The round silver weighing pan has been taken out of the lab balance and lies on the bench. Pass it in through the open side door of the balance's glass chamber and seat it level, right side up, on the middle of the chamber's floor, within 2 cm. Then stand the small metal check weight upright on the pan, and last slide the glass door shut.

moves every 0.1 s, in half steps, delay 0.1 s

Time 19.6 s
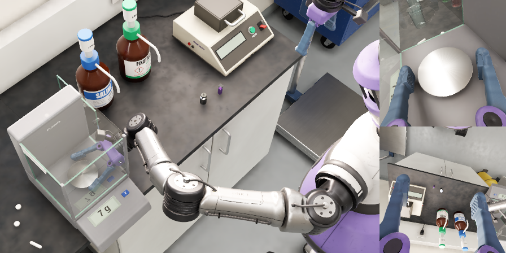C558 R583759479500600500430500429100e654737498 L431859435421539452447497585100e504806394

L512478505
L514476506500498500500
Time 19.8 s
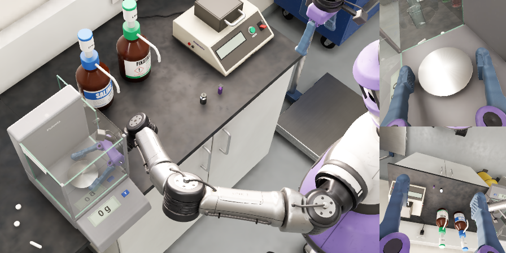C558 R583759479500600500430500429100e654737498 L431858435421539452447497585100e504805393

L514478506
L509488503
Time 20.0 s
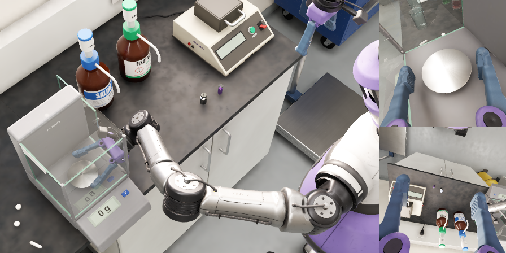C558 R583759479500600500430500429100e654737498 L433855436422539452446497584100e504803393

hold
L500500500
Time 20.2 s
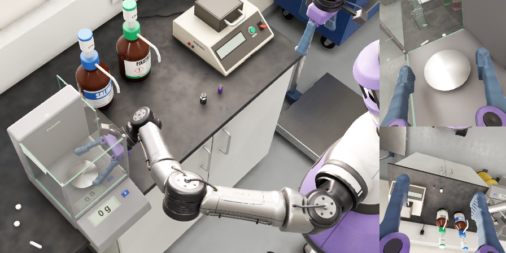C558 R583759479500600500430500429100e654737498 L434854436422539452446497584100e504803393

L500500500498500501460
L500500500498500501460
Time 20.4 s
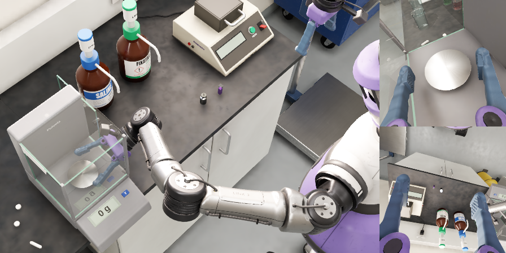C558 R583759478500600500430500429100e654737498 L434854436422539451446497584100e504803393

L500500500500500500460
L500500500500500500460
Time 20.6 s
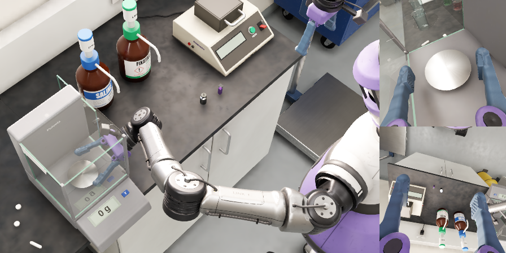C558 R583759479500600500430500429100e654737498 L434854436422538451446497584098e504803393

L500500500500500500469
hold
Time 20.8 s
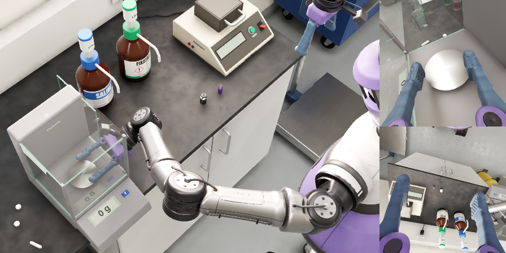C558 R583759479500600500430500429100e654737498 L434854436422538451446497584060e504803393

hold
hold
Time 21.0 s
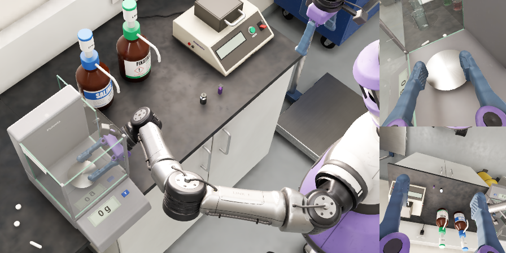C558 R583759479500600500430500429100e654737498 L434854436422538451446497584048e504803393

L503500503
L519502513498498499500e503492516
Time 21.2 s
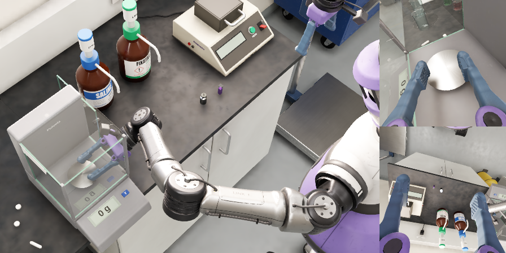C558 R583759479500600500430500429100e654737498 L434854436422538451446497584048e504803393

L537504526498496499500
L550502535496496499500
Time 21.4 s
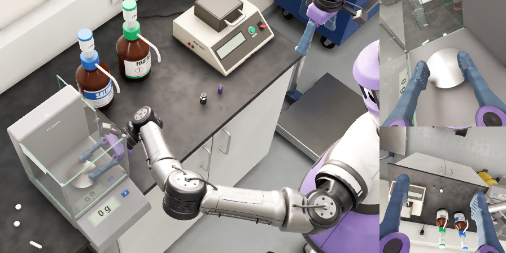C558 R583759478500600500430500429100e654737498 L436854437422538451446498584048e504803395

L557502537495498497500
L560504540495500497500
